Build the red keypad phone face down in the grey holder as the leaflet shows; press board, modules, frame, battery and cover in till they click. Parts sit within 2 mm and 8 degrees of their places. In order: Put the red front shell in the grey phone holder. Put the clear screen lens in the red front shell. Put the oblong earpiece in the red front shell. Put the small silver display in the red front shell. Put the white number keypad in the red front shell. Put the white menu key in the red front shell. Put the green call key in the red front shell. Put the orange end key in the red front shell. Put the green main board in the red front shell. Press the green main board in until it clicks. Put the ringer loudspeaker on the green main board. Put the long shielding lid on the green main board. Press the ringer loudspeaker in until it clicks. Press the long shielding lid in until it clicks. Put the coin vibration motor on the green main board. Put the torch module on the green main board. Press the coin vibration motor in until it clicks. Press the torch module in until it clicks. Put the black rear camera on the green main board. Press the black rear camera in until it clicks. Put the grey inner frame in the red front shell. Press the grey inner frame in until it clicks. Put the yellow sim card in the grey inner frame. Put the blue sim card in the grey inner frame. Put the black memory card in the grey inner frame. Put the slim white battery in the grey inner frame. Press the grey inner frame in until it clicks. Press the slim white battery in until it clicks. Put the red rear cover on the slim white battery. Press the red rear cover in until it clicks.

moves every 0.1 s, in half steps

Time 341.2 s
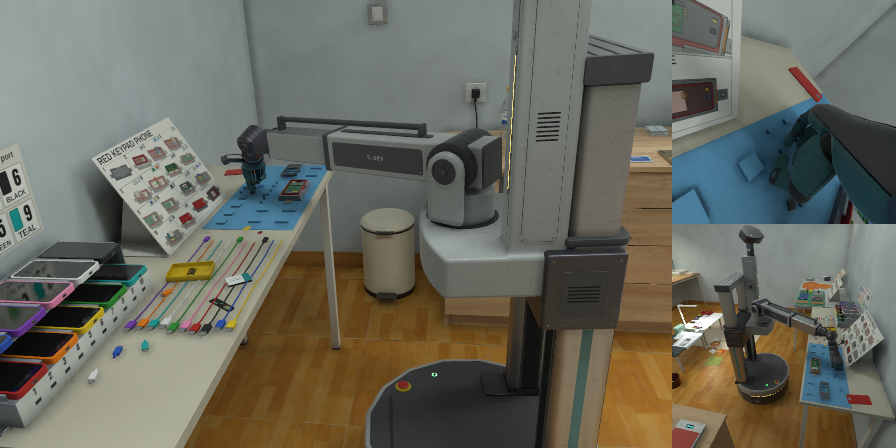C524 R421658674500600500475500597000t518535604i519561605m506536587r491532578l481532570e451607633

hold
Rt500504500i501495499
Ri501495499
hold
Rt500502500i500497499
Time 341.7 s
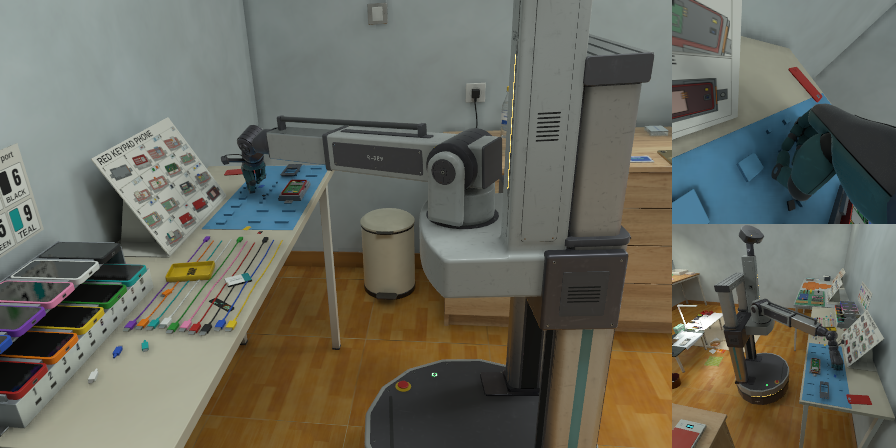C524 R421658674500600500475500597000t518540604i520553603m506536587r491532578l481532570e451607633

Rt500502500
Rt500503500
hold
Rt500503500
hold
Rt500500498i500498498m500500499r500499499l501500500
Ri501497498m500499497r500499496l501500497
Rm500498496l502499496
Rm500498496r500499496
Rm500499496r500499496l501500497
Rm500499497r500499496
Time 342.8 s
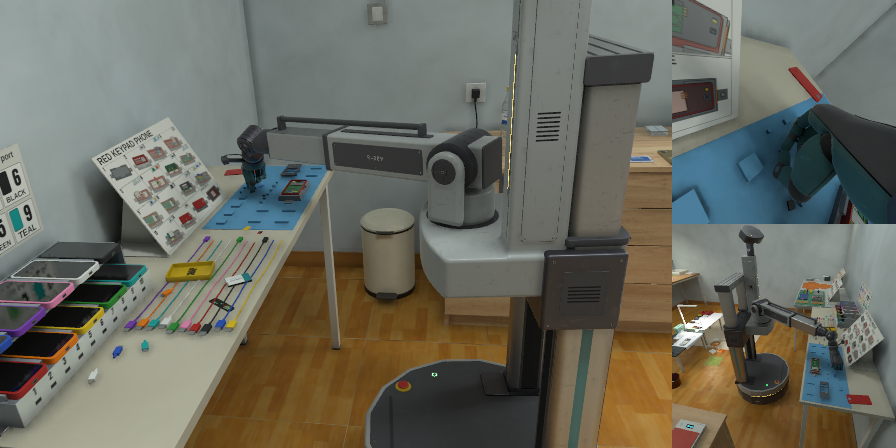C524 R421658674500600500475500597000t517540603i520552602m507534582r492530574l483531566e451607633

R498498500t501502499m500500497r500499496l501500498
Rm500500497
Rr500500498
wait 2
R500498498
hold
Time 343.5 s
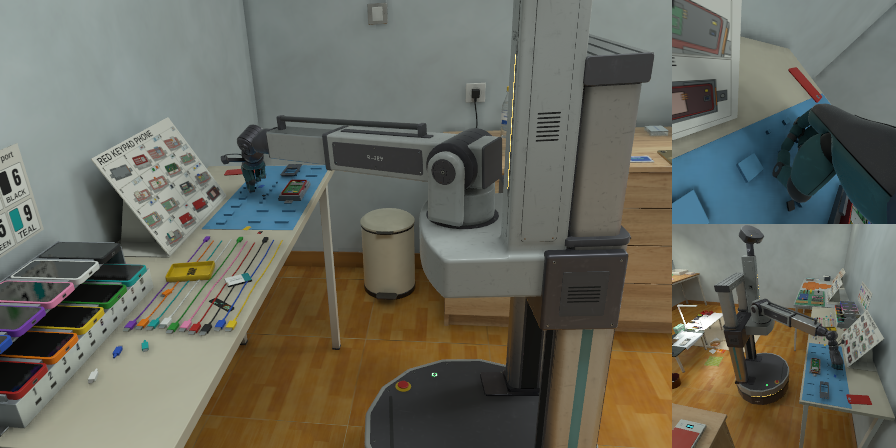C524 R421658674500600500475500597000t518540603i520552602m507534578r492530571l483531563e451607633

hold
hold
R498498500
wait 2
R500500500
R500498500
R500494500
